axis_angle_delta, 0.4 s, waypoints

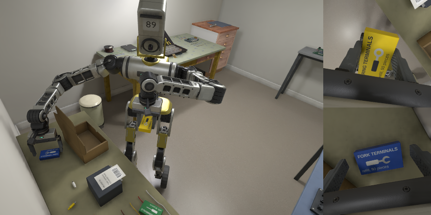R 485 -414 44, 13 7 -99, 45 -89 0, 110. L 429 70 289, 0 0 -100, 0 -100 0, 51. Base. Camera 1027 189 843, -80 -8 -60, -16 98 8

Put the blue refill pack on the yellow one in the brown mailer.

right position: 0.0 0.0 -2.8; rotation: 0.08 -0.11 0.99 0.8
left position: -0.1 0.1 0.0; rotation: -0.13 -0.41 0.90 0.4; gripper: 4.6
base: 0.0 0.0 0.0
